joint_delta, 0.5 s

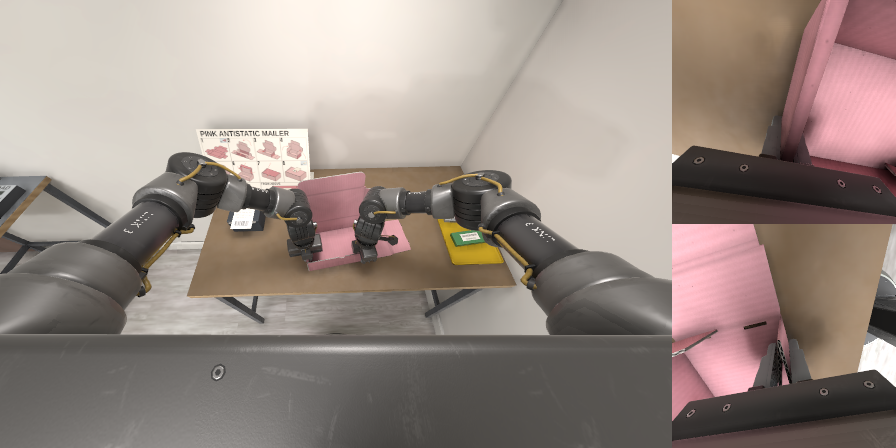R joints 66 10 -109 78 -62 -19 56, 461 -98 23, 0 0 -100, -98 -19 0, 15. L joints 71 7 -123 79 -52 -12 -5, 462 104 16, 0 1 -100, 20 -98 -1, 9. Torso joints 897. Base. Head 0 57. Camera 117 -1 780, 54 0 -84, 0 -100 0

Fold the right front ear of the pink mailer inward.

R500501500493502503493518 L493494495485502504493491 B500500500
